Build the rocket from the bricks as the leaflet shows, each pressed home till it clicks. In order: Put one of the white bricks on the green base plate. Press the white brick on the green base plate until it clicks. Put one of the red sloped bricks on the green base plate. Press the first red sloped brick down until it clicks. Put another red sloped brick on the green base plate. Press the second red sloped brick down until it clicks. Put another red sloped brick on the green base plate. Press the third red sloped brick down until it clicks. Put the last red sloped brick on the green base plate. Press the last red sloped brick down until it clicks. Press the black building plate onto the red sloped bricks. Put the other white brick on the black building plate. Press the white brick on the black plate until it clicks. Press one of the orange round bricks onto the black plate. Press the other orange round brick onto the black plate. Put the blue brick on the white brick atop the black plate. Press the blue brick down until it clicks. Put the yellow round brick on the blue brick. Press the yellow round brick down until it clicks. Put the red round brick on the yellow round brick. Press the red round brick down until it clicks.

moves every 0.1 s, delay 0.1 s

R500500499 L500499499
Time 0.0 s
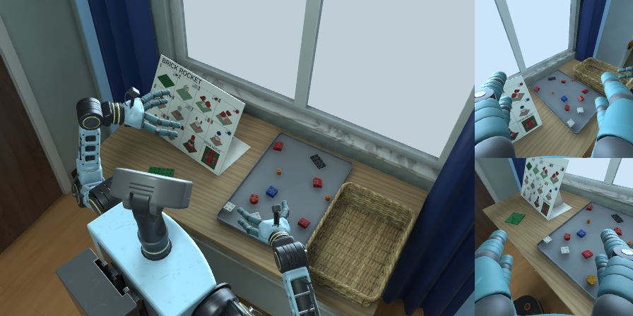C550 R517794448475542587597508524112t519434631i519566631m481566631r481434631e545806334 L451748504592527529528506404112t519566631i519434631m481434631r481566631e386807478

B500502501
B499509503
R499499499 L499500499 B497518507
B496527511
L494501502 B495535514
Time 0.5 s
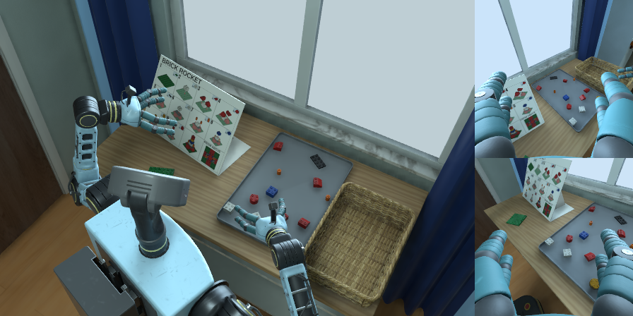C550 R514794452474542587596508525112t519434631i519566631m481566631r481434631e543806337 L446747506591527530530506405112t519566631i519434631m481434631r481566631e382807480

B493543517
B492550520
B491555522
B490560524
B489563525
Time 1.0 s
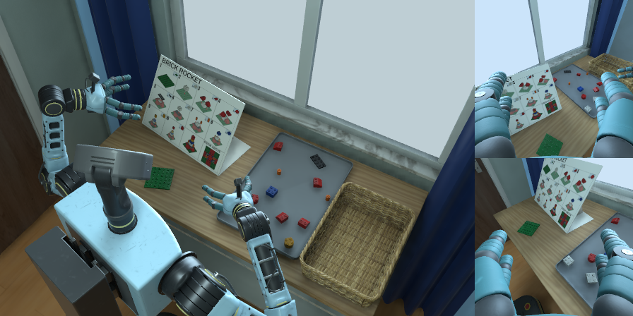C550 R488794472468542585594508532112t519434631i519566631m481566631r481434631e527806358 L417748522589527536536506407112t519566631i519434631m481434631r481566631e358807490

B489566526
B489567527
B489566527
B490564526
B490562524
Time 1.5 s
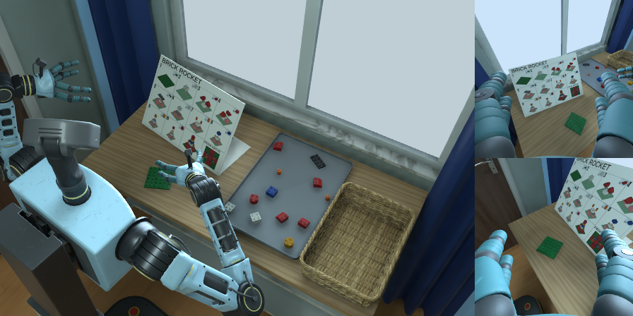C550 R451794497460542581591508541112t519434631i519566631m481566631r481434631e502806387 L375748540585527545545506411112t519566631i519434631m481434631r481566631e320807502

B491558523
B491553521
B493546519
B494539515
B495531512
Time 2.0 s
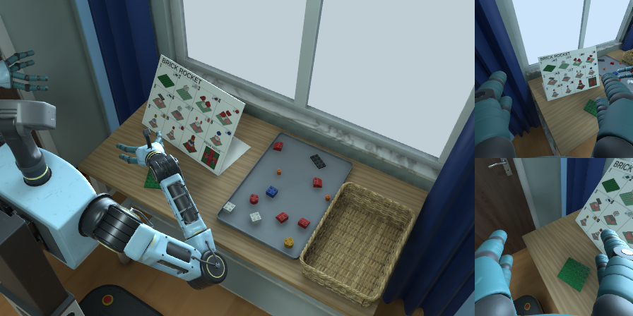C550 R420793515454542578588508548112t519434631i519566631m481566631r481434631e478806409 L341748552582527551552505415112t519566631i519434631m481434631r481566631e288807510

B496523509
B498513506
hold
R502500498
hold
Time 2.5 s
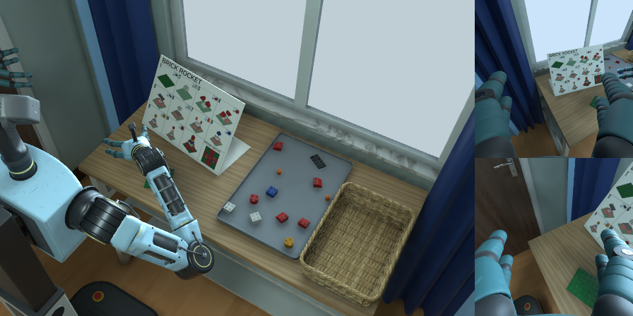C550 R410793519452542577586508550112t519434631i519566631m481566631r481434631e469806416 L331748554580527553554506416112t519566631i519434631m481434631r481566631e276807512

hold
hold
hold
hold
hold
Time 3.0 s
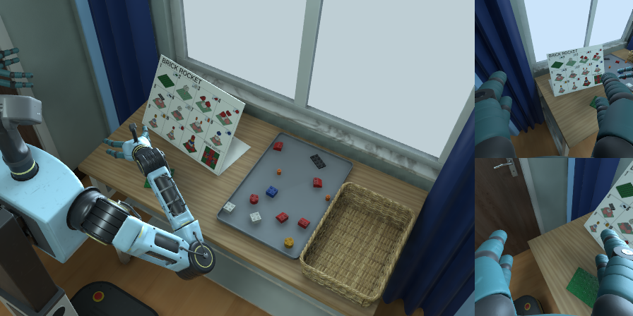C550 R411794519452542577586508550112t519434631i519566631m481566631r481434631e469806417 L331748554580527553554506416112t519566631i519434631m481434631r481566631e276807512

R512505495499500499500t500502500i500498500m500498500r500502500
R524510492498501498500t500512500i500488500m500488500r500512500
R539517487496502497500
R550522484495502496500t500511500i500489500m500489500r500511500
R557525482495503496500t500511499i500490499m500490499r500510499
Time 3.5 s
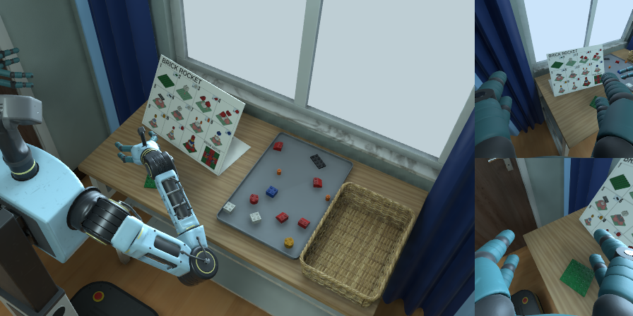C550 R420798517454545576587507548094t519445631i519556632m481556632r481444632e471802411 L331748554580527553554506416112t519566631i519434631m481434631r481566631e276807512

R559527482495503495500t500511500i500489500m500489500r500511500
R560527482494503495500t500511500i500489500m500489500r500511500
R560527482494503495500t500512500i500488500m500488500r500512500
R560527482494503495500t500512500i500489500m500489500r500511500
R560526482494503495500t500511500i500489500m500489500r500511500
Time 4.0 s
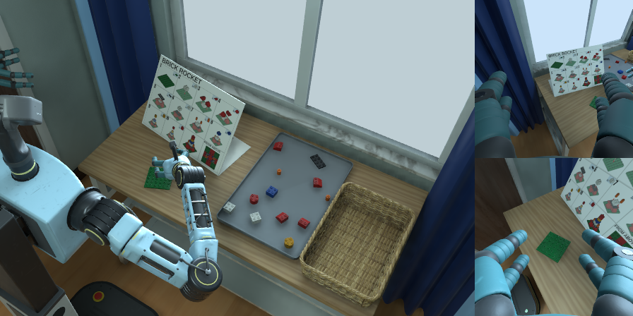C550 R445809509460554574589506544063t519462631i519541631m481541631r481459631e475788394 L331748554580527553554506416112t519566631i519434631m481434631r481566631e276807512

R561526482493503495500t500505500i500490500m500490500r500510500
R561526482493503495500t500504500i500495500m500495500r500505500
R561526482493503495500t500501500i500499500m500499500r500501500
R561526482493503495500t500506499i500493499m500493499r500507499
R561526481493503496500t500501500i500499500m500499500r500501500
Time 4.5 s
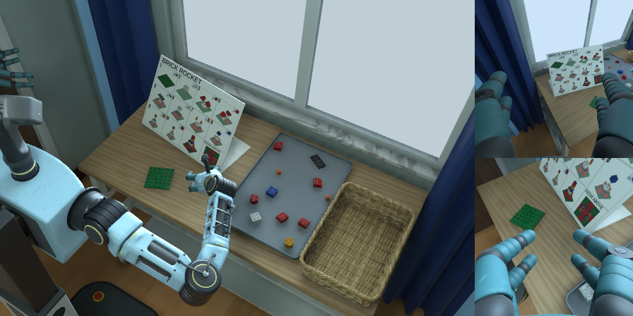C550 R469820503466562570591504541045t519470631i519531631m481531631r481469631e475782389 L332748554580527553554506416112t519566631i519434631m481434631r481566631e276807512

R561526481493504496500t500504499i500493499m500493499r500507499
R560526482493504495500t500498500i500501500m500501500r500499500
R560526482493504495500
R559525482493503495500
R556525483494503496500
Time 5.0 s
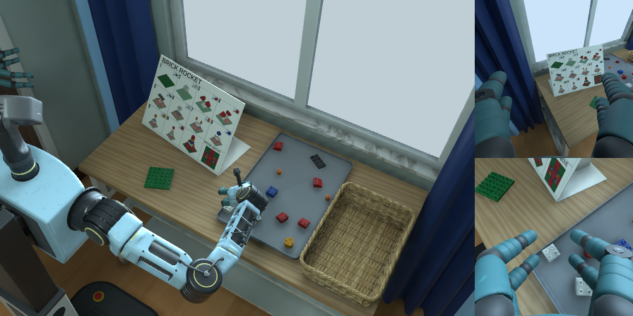C550 R498832494474571565593502536041t519471631i519528631m481528631r481472631e475785391 L332748554580527553554506416112t519566631i519434631m481434631r481566631e276807512

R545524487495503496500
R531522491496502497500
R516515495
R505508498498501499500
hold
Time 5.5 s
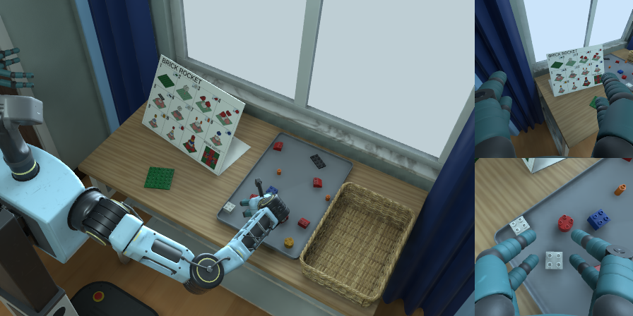C550 R514841490478576561594500534042t519471631i519529631m481529631r481471631e476790399 L332748554580527553554506416112t519566631i519434631m481434631r481566631e276807512

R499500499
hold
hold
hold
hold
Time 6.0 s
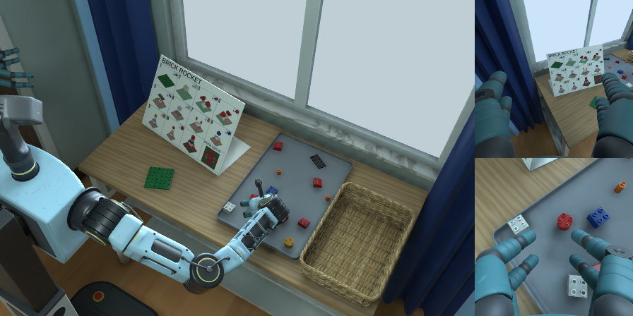C550 R514842490478576561594500533042t519471631i519529631m481529631r481471631e476790399 L332748554580527553554506416112t519566631i519434631m481434631r481566631e276807512

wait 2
R508501494500502500500
R518503489500504500500
R529504482500506500500
R535505479500507499500
R532506480500506499500
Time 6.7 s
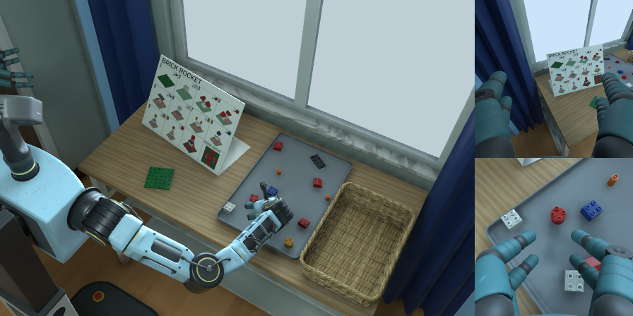C550 R520842487481576562596501529042t519471631i519529631m481529631r481471631e476790400 L332748554580527553554506416112t519566631i519434631m481434631r481566631e276807512

R524507485500505499500
R513506492
hold
hold
hold
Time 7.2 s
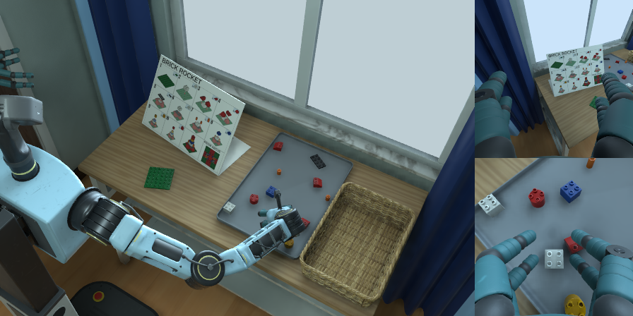C550 R529845481485576563597500523042t519471631i519529631m481529631r481471631e476791402 L332748554580527553554506416112t519566631i519434631m481434631r481566631e276807512

R499508499
R499516499500501500500
R499522499
R500520500
R499513500
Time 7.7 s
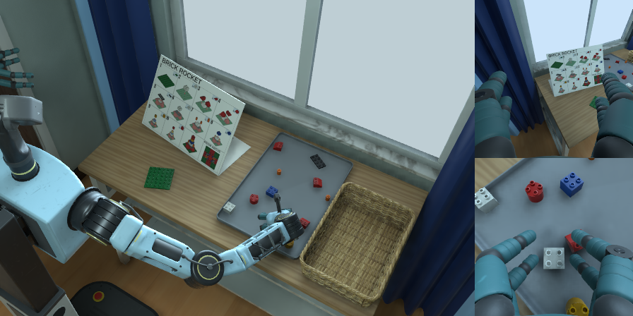C550 R529851481485576563597500523042t519471631i519529631m481529631r481471631e476793403 L332748554580527553554506416112t519566631i519434631m481434631r481566631e276807512

R499506500
R499501499
hold
hold
Rt500510500i500490500m500490500r500510500
Rt500506499i500490498m500490498r500510498
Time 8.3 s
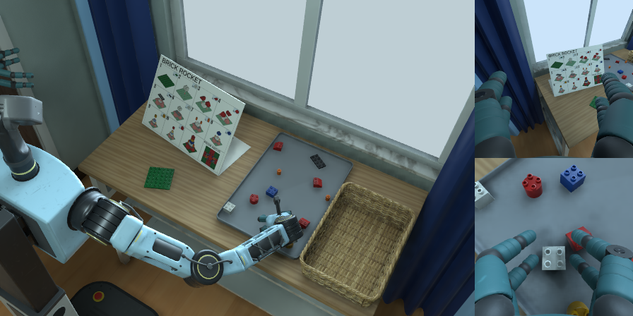C550 R529853481486577563597500523042t519471631i519529631m481529631r481471631e475794405 L332748554580527553554506416112t519566631i519434631m481434631r481566631e276807512

Rt500503500i500496500m500496500r500504500
Rt500502500i500497500m500497500r500503500
Rt500510498i500486496m500485496r500515496
Rt500519493i500472488m500471488r500529488
Rt500522490i500467482m500464481r500536481
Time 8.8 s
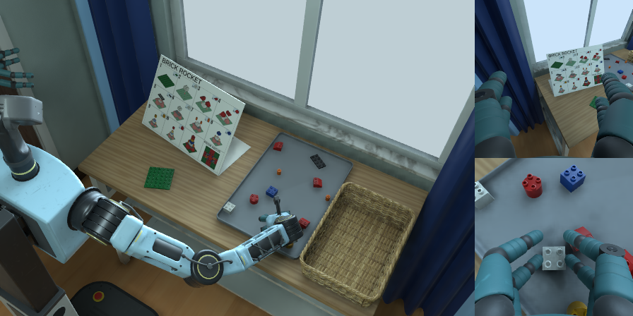C550 R529853481486577563597500523017t519482630i519515629m481521631r481479631e475794405 L332748554580527553554506416112t519566631i519434631m481434631r481566631e276807512

Rt500512495i500481490m500469485r500531485
Rt500490505i500517507m500498500r500502500
R499500499t500489506
Rt500490504m500497500r500503500
Rm500495500r500505500
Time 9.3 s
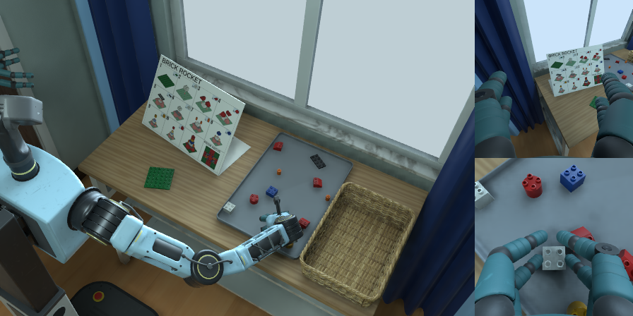C550 R529853481486577563597500523015t519483631i519514629m481522631r481478631e475794405 L332748554580527553554506416112t519566631i519434631m481434631r481566631e276807512

hold
Rt500501500m500494499r500506499
R499493500t500501500m500493499
R498482501r500507498
R490474506500501500500m500492498
R474472513500503500500m500491497r500508498e501484476
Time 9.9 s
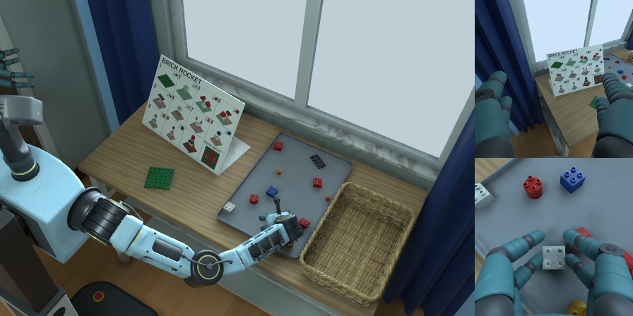C550 R529851481486577563597500522022t519481631i519519631m481522632r481478632e475794404 L332748554580527553554506416112t519566631i519434631m481434631r481566631e276807512

R458479521500504500500
R446488527500504500500m500490497r500509498
R442495530501505500500
R441499531501505501500m500490497r500510497
R441501531501505501500m500489497r500511497
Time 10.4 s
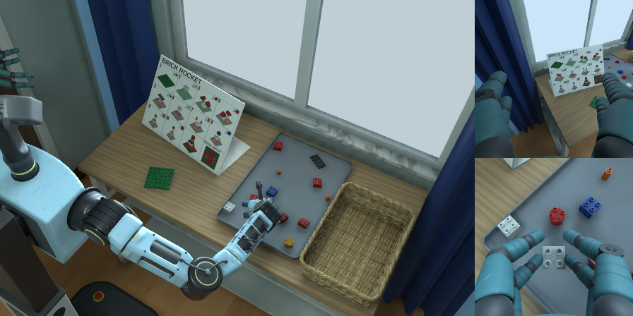C550 R513844490490577563599499517022t519481631i519519631m481521632r481478632e475788394 L332748554580527553554506416112t519566631i519434631m481434631r481566631e276807511

R441501531501505501500
R441501531501505500500m500488496r500512496
R441500531501505500500
R441501531501505500500r500513496
R441501531501505501500m500487496
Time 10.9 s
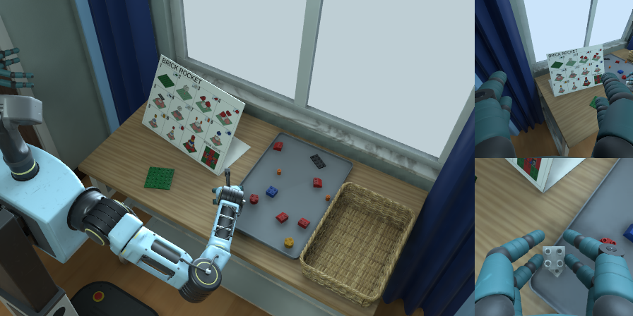C550 R488845504495577563600499509022t519481631i519519631m481521632r481478632e474791395 L332748554580527553554506416112t519566631i519434631m481434631r481566631e276807511

R441501531501505501500r500514495
R441501530501505500500
R442502530501506500500m500486495
R442502530501506500500r500515495
R442502530500506500500m500485495
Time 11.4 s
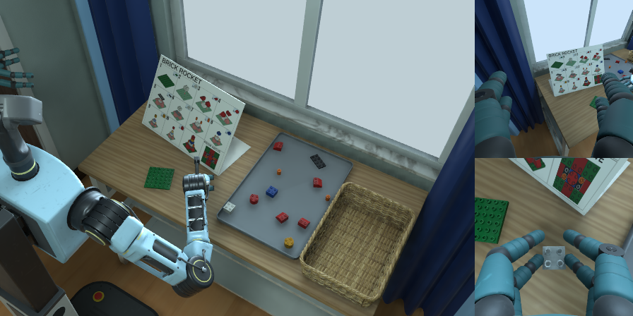C550 R463846517500577564600500501022t519481631i519519631m481521632r481479632e467806405 L331748554580527553554506416112t519566631i519434631m481434631r481566631e276807511

R442502531500505500500e471530540
R443502530500505500500r500516494e469526541
R444503529501505500500m500484494e468522540
R451505525501505500500r500517494e469517534
R463508518m500483494
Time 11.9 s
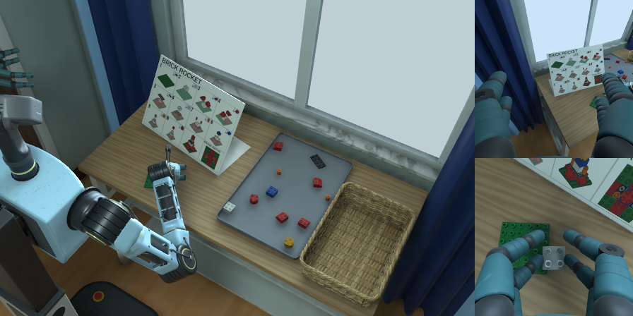C550 R439847531505577564600500492022t519481631i519519631m481521632r481479631e454819422 L331748554580527553554506416112t519566631i519434631m481434631r481566631e276807512

R477509510500502500500r500517494
R489507504m500482494r500518494
hold
hold
Rm500481493r500519493
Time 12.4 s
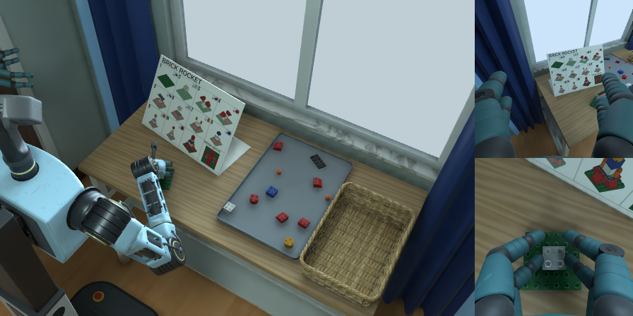C550 R428850536507577564599500489022t519481631i519519631m481521631r481479631e447822429 L331748554580527553554506416112t519566631i519434631m481434631r481566631e276807512

hold
Rm500480493r500520493
hold
R502499498
Rm500479492r500521492
R501500498
Rm500478492
Rr500522492
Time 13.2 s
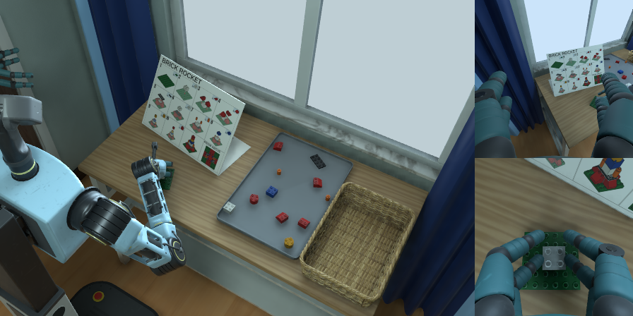C550 R429850536507577564599500489022t519481631i519519631m481521631r481479631e447822429 L331748554580527553554506416112t519566631i519434631m481434631r481566631e276807512

hold
Rm500477492
R498500499500501500500r500523491
R495501499m500477491
R495502499
R497502499500501500500m500476490r500524491
R499503498
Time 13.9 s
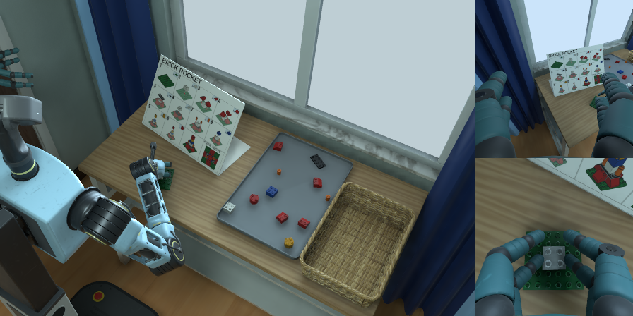C550 R427851536508577563599500488022t519481631i519519631m481521632r481479631e446822429 L331748554580527553554506416112t519566631i519434631m481434631r481566631e276807512

R500503498r500525491
R500504499m500475490
R500504499
Rr500526490
Rm500474489
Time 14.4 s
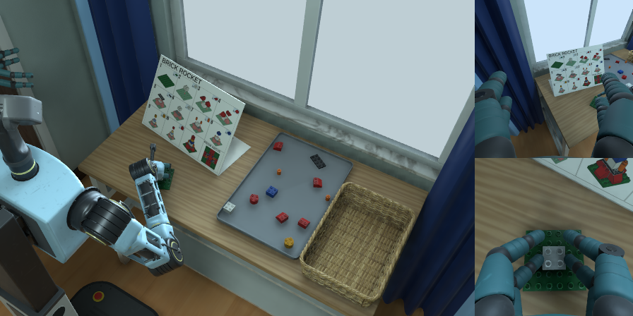C550 R427852536508577563599500487022t519481631i519519631m481521632r481479632e445823429 L331748554580527553554506416112t519566631i519434631m481434631r481566631e276807512

Rr500526489
hold
hold
Rt500490500i500509500m500509500r500491500
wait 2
Ri500504500m500509499r500492499
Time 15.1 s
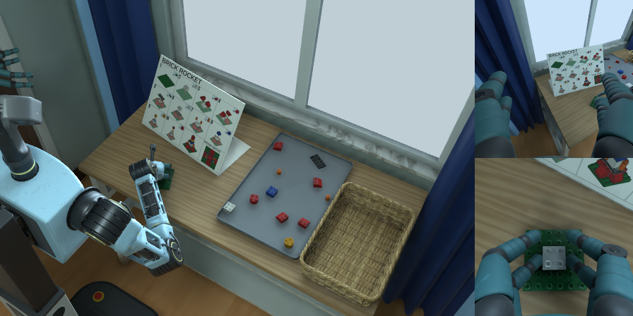C550 R427853536508577563599500487034t519474631i519525631m481525632r481475632e445823429 L331748554580527553554506416112t519566631i519434631m481434631r481566631e276807512

Rm500502499r500497499
Rr500500499
Rm500497500r500502500
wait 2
R501489500t500512500i500489500m500489500r500511500
R501480501m500488500r500512500
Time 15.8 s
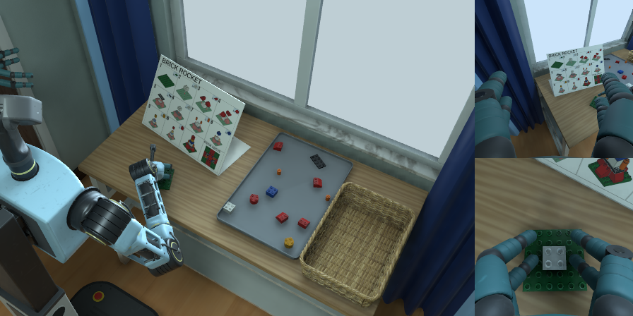C550 R427853536508577563599500487041t519471631i519528631m481529631r481471631e445823429 L331748554580527553554506416112t519566631i519434631m481434631r481566631e276807512

R501481501t500512500i500488500m500488500r500512500
Rt500505500i500492500m500491500r500509500
R500498500t500507498i500490497m500490497r500510497
Rt500504500i500496500m500496500r500504500
R500501499t500505498i500493497m500493497r500508497
